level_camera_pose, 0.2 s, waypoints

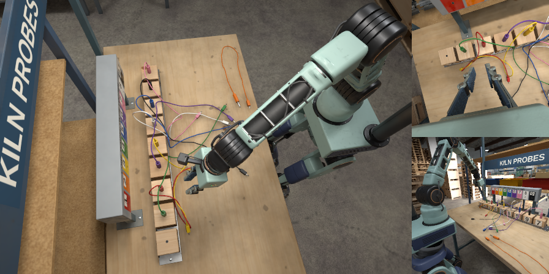R -16 801 203, -35 93 -5, -17 -1 98, 30. Base. Camera 1008, 4 91 41, 100 -4 0
R496700301465593495483499598030 B500500500

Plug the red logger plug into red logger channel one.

R498701311498600500483499599030
